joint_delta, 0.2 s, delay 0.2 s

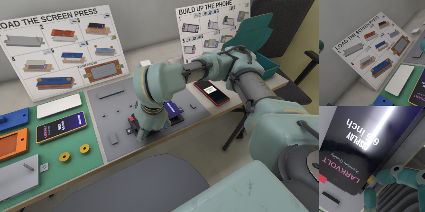R joints 77 37 -77 140 122 -128 -39, 363 -136 835, 18 2 -98, -98 -6 -18, 70, tips 0 -95 136, 16 7 132, -16 6 132. L joints 21 83 -19 126 -74 11 -117, 503 277 1045, 75 -66 -6, -66 -75 -1, 142, tips 0 82 147, 71 -41 147, -71 -41 147. Torso joints 254. Base. Head -27 49. Camera 94 -34 1287, 58 -30 -76, -45 -89 0

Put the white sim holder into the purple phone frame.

R498500503493498500493485t500500500i496499498m505499498 B500500500 E500500
